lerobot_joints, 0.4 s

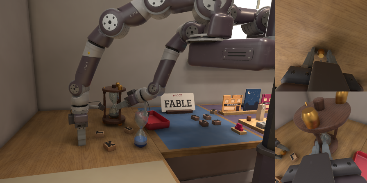R joints -56 86 18 56 41 -44 -14, 476 249 107, 79 36 -50, 42 -91 0, 12. L joints 39 85 17 53 0 25 34, 411 477 12, 0 0 -100, 96 -28 0, 42. Torso joints 898. Base. Camera -255 704 365, 77 -60 -21, -61 -79 3
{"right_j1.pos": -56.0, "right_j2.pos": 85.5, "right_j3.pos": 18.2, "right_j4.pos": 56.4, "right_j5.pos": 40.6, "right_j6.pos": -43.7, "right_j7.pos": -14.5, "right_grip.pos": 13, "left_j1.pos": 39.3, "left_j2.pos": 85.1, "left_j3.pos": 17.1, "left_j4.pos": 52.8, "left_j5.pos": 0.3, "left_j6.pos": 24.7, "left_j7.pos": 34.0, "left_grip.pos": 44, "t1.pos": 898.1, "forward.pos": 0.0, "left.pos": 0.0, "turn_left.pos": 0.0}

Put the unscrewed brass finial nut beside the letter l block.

{"right_j1.pos": -56.0, "right_j2.pos": 85.7, "right_j3.pos": 18.2, "right_j4.pos": 56.2, "right_j5.pos": 40.5, "right_j6.pos": -43.6, "right_j7.pos": -14.4, "right_grip.pos": 0, "left_j1.pos": 39.1, "left_j2.pos": 81.2, "left_j3.pos": 18.3, "left_j4.pos": 55.9, "left_j5.pos": 0.4, "left_j6.pos": 24.3, "left_j7.pos": 33.1, "left_grip.pos": 44, "t1.pos": 897.9, "forward.pos": -0.2, "left.pos": 0.0, "turn_left.pos": 0.0}
